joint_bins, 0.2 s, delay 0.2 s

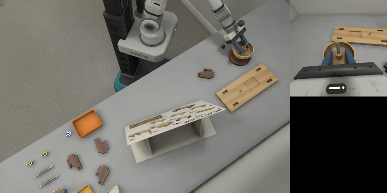R joints -10 11 133 -115 31 -41, 586 -11 943, 75 -33 -57, -40 -92 0, 40. Torso joints 391. Camera 422 -853 2078, -19 33 -93, 93 36 -6

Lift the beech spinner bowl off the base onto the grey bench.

128 128 128 128 128 128 1 128
